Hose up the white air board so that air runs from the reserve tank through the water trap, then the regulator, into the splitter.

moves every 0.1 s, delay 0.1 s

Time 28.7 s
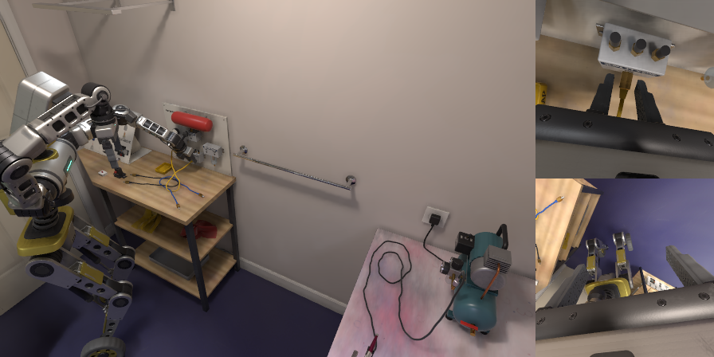C535 R373635474500600500527500404110e333604419 L392733629524587544587500451030e314659621

L493471482497496501500
L495473475491489504500
L498483470486483506500
L500496470483479507500
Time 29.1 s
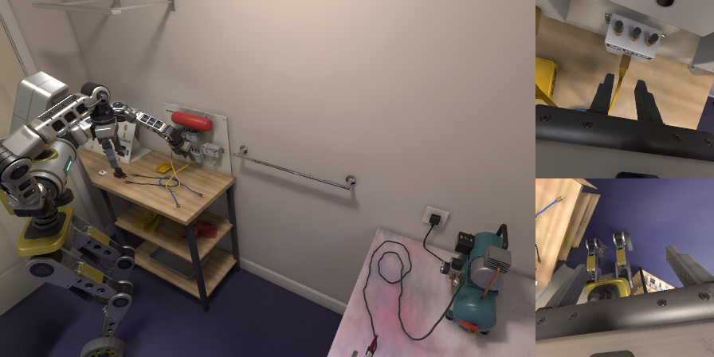C535 R373635474500600500527500404110e333604419 L390723620517591538592499460030e313655620

L502505471481478506500
L504509471481478504500
L505510472481478502500
L505511472481479500500
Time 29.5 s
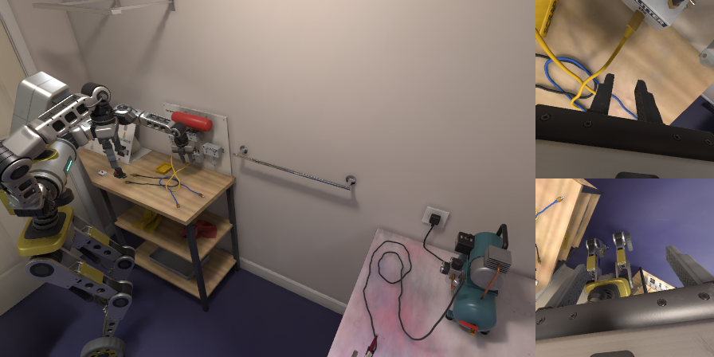C535 R373635474500600500527500404110e333604419 L391725607502599515600500492030e320657615

L506511472480479499500
L507509472480479497500
L508507473481479496500
L509505474481478494500e491509508
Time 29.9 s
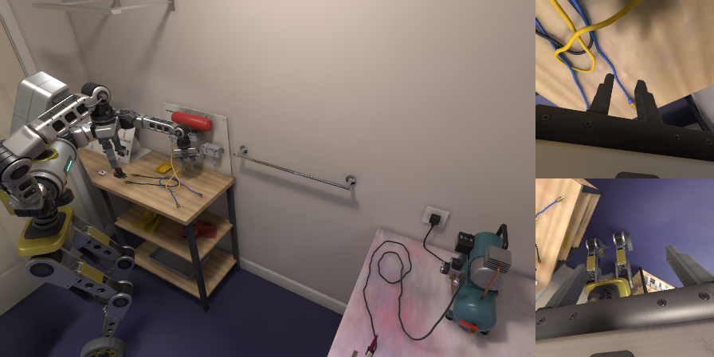C535 R373635474500600500527500404110e333604419 L394729595504599487597499523030e322662615

L510504475482478492500
L510502476482479491500
L511501477483479490500
L512500478484479489500
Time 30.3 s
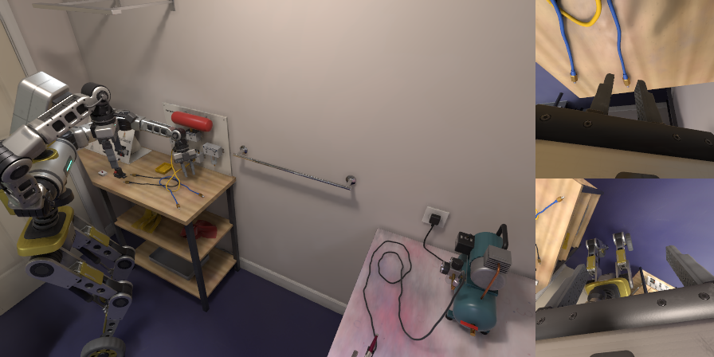C535 R373635474500600500527500404110e333604419 L398730585522591465585499553030e317666618

L513501480485480488500
L512504482487481487500
L510509486490484489500
L506515490493489492500
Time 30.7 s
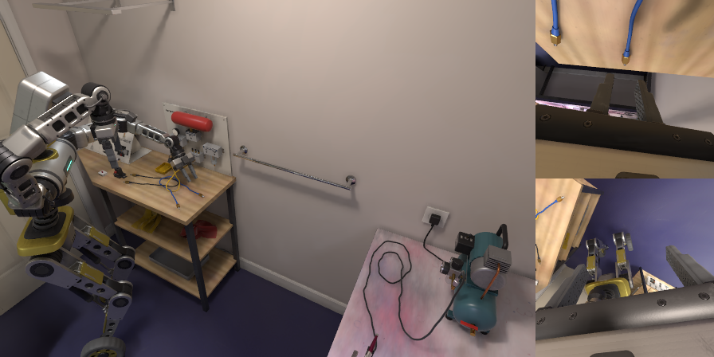C535 R373635474500600500527500404110e333604419 L403731577548577459566499575030e311671622

L504514494496494495500
L501508497
hold
L500500500500500500500
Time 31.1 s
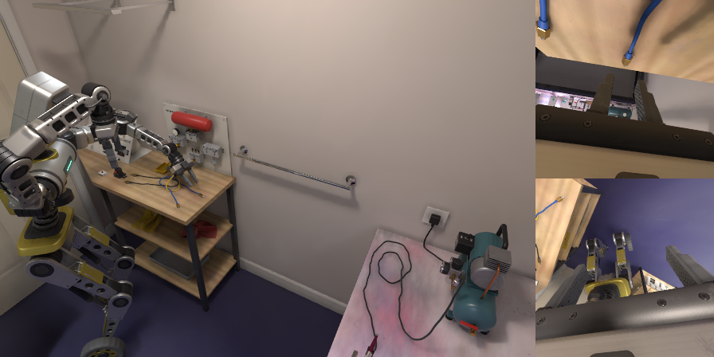C535 R373635474500600500527500404110e333604419 L404736574556572459559500580030e310674622

L500500501
L505505498
L512514493500501500500
L516522488500502501500
L516526489500502501500
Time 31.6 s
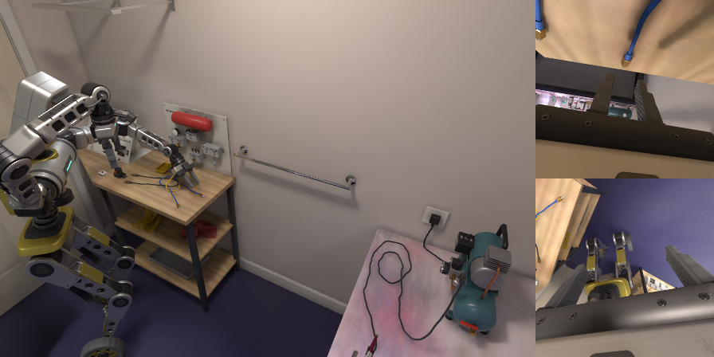C535 R373635474500600500527500404110e333604419 L407738573556572458560500580030e312676621

L512524492
L505520497
L501514500
hold
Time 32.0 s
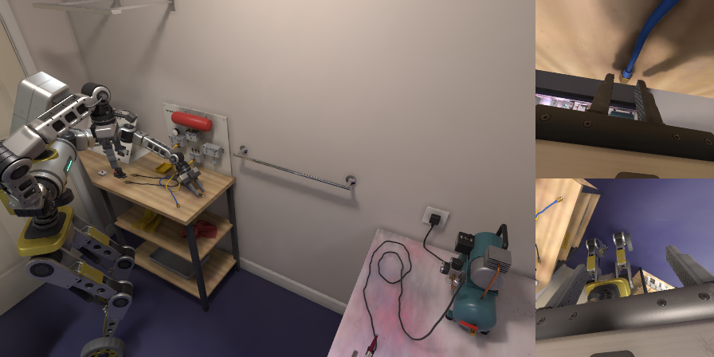C535 R373635474500600500527500404110e333604419 L412748570554572457561501579030e318683615

hold
L500501499500501500469
hold
L500501499500500500500
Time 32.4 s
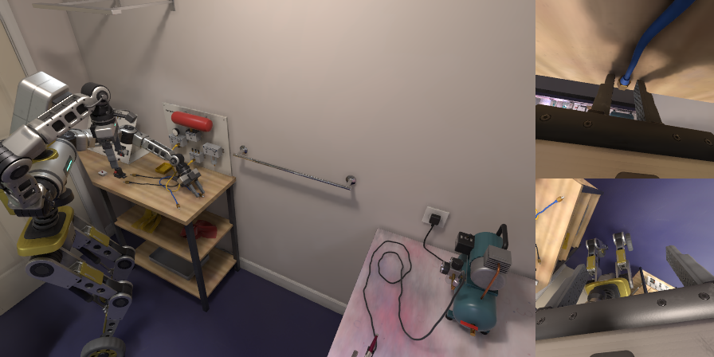C535 R373635474500600500527500404110e333604419 L412750570555572457562500579016e318684615

hold
hold
hold
L500487501
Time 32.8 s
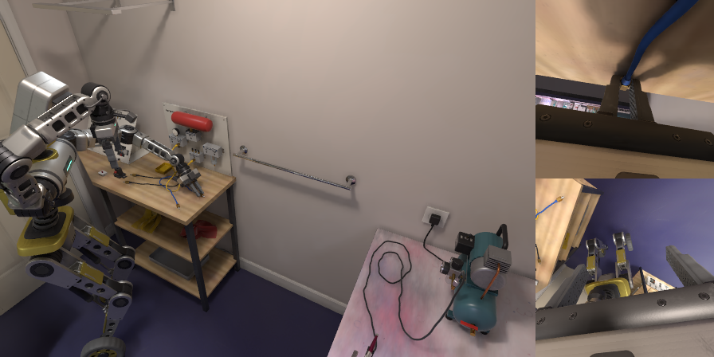C535 R373635474500600500527500404110e333604419 L412750570555572457562500579015e318684615

L499472503500498500500e499477508
L497464510500489500500e494465513
L492467517500481501500e488468515
L490473521500477500500e482480515
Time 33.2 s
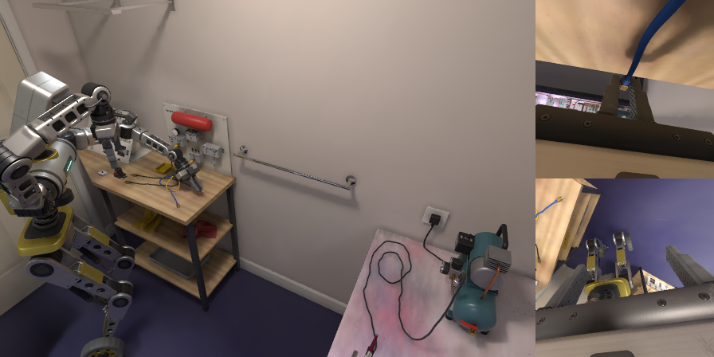C535 R373635474500600500527500404110e333604419 L411740572557572461556500583015e316675618

L489478524500475500500
L490480526499474500500
L490481527499473500500
L489480528500472500500
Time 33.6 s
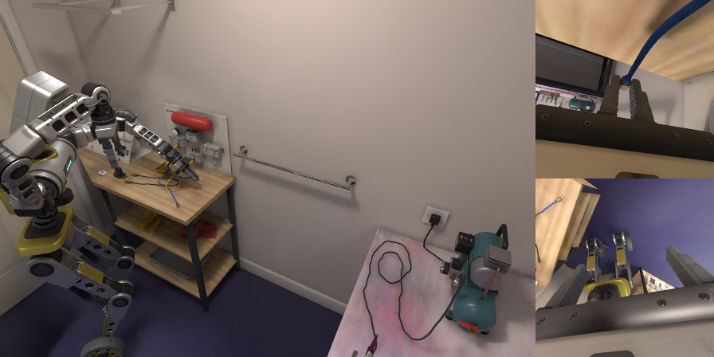C535 R373635474500600500527500404110e333604419 L406730582567572483525500597015e309669623

L488479529500472500500
L488477529500472500500e495491503
L488476528500472500500
L487474527500473500500
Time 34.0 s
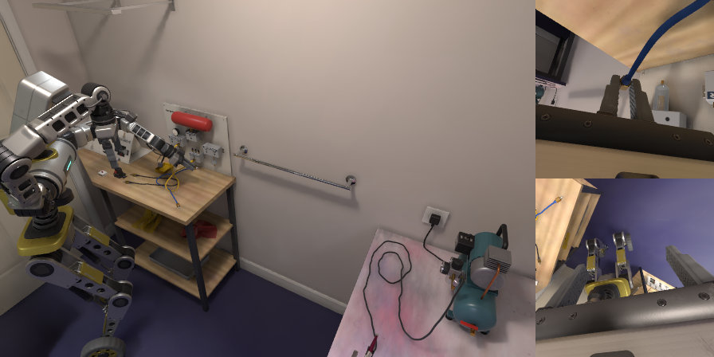C535 R373635474500600500527500404110e333604419 L401721594569572511484500599015e304668626

L485474526500473501500
L484474525500473501500
L483474522500473500500
L482475522500473500500
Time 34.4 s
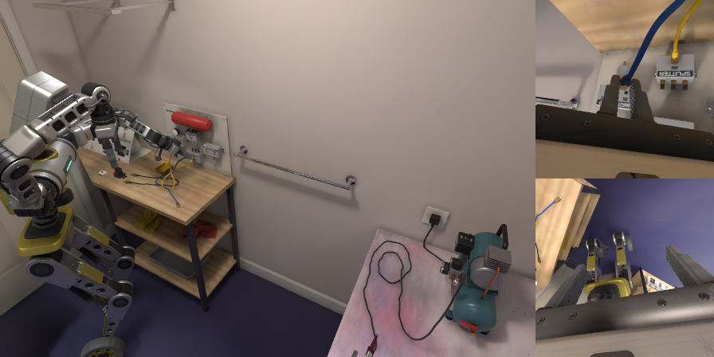C535 R373635474500600500527500404110e333604419 L395710605559572537447500585015e304664626

L483476522500473501500e507485496
L487481524500476501500e508484495
L492487525501480501500
L498494524500487501500
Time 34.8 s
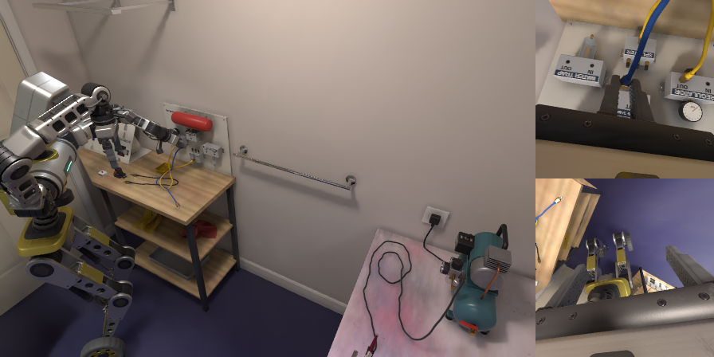C535 R373635474500600500527500404110e333604419 L388700615541572556419500559015e306659625

L505499520500494500500
L506501513
hold
hold
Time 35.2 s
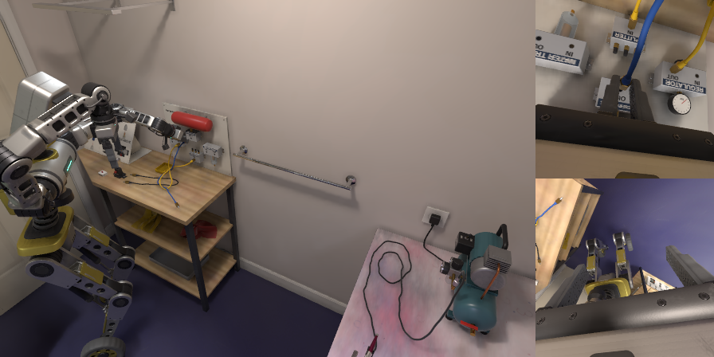C535 R373635474500600500527500404110e333604419 L389699623534572561413500548015e307658624

hold
hold
L501500501
L502500503
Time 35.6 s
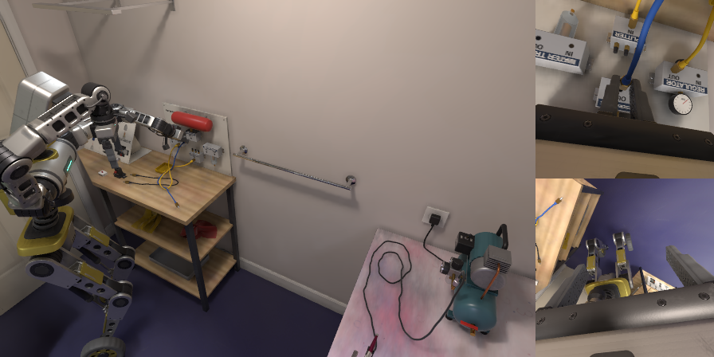C535 R373635474500600500527500404110e333604419 L389699623534572561413500549015e307658624

L503500504499500501500
L503500505
L503499504
L503499505
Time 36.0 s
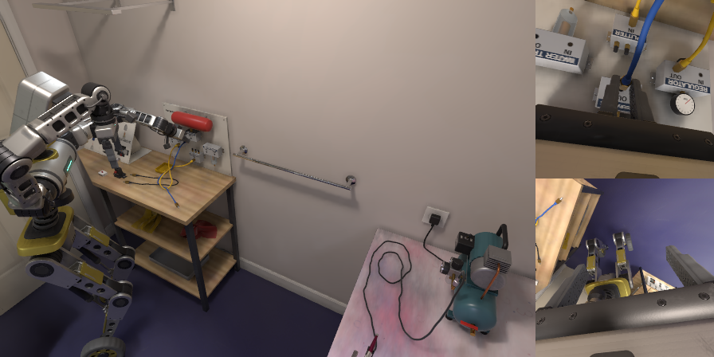C535 R373635474500600500527500404110e333604419 L390699625533573560413500549015e307658624

L503499505
L502500504
L502500503
L502500503
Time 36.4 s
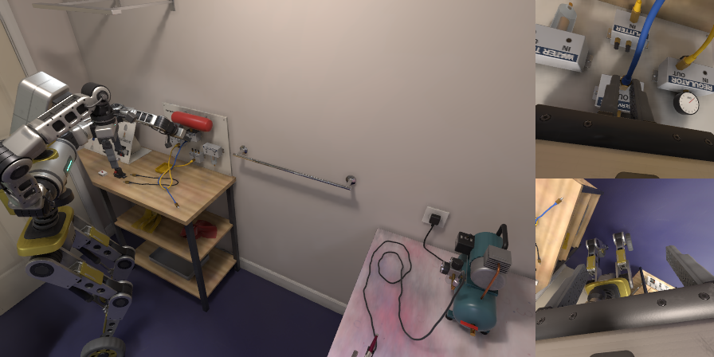C535 R373635474500600500527500404110e333604419 L391699627533573560413500549015e307659624

L502500504
hold
hold
hold
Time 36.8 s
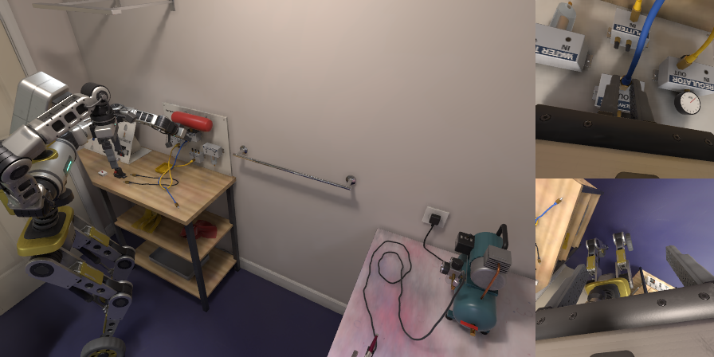C535 R373635473500600500527500404110e333604419 L391699627533573560413499549015e308659624

L502500504
L503500506501500499500
L504500507
L504499507501500499500
L505499508
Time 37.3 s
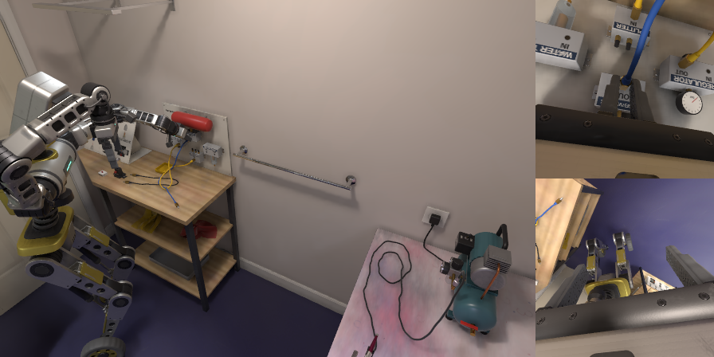C535 R373635473500600500527500404110e333604419 L392699628533573560413499549015e308659624

L505499510502500498500
L506499511
L507498513503500498500
L507498512
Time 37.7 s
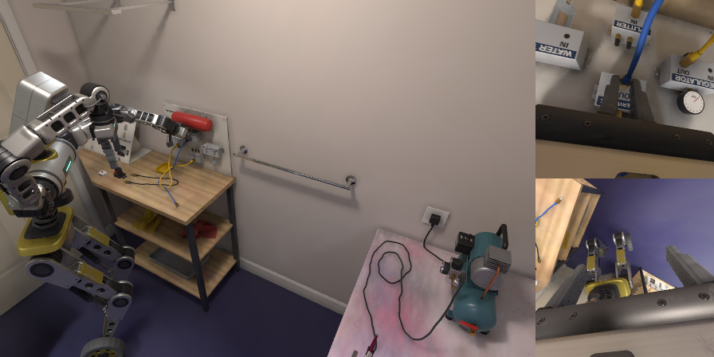C535 R373635473500600500527500404110e333604419 L393699629533573560413499549016e308659624

hold
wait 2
L503498506
L502499504501500498500
L500499501
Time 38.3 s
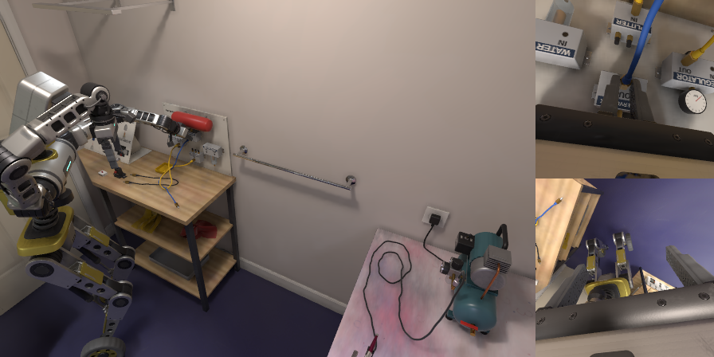C535 R373635473500600500527500404110e333604419 L393699630533572560413499549015e308659624

L499500499500499499500
L499500498499499500500
hold
hold
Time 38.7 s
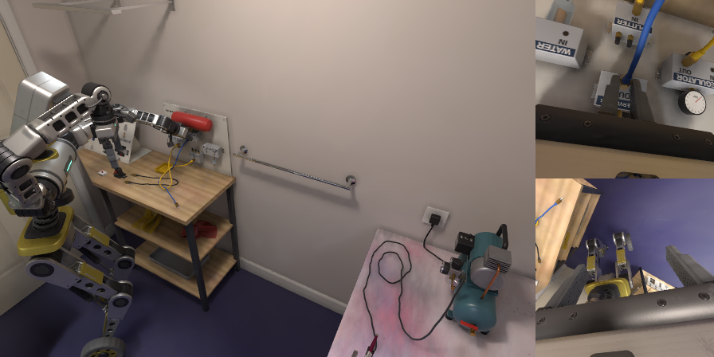C535 R373635474500600500527500404110e333604419 L393699630534572560413500549015e308659624

L499500498500500500515
hold
hold
hold
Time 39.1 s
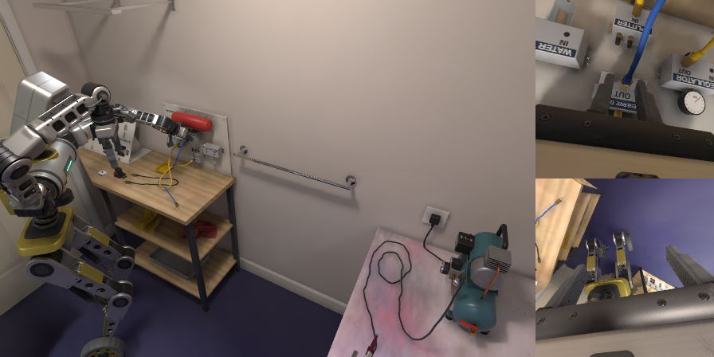C535 R373635474500600500527500404110e333604419 L393699629534572560413500549030e308659624

L499498499
L495488491
L490478481500502500500
L489474470500510500500
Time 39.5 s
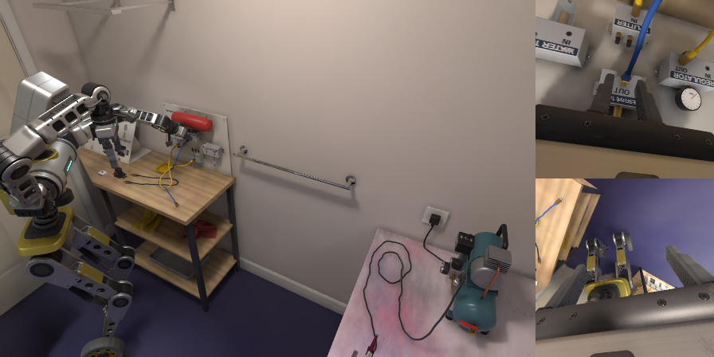C535 R373635474500600500527500404110e333604419 L391696627534572560413500549030e307658624

L490478464501519500500
L493490462501525499500
L496502464501528499500e481499508
L498512466501529499500
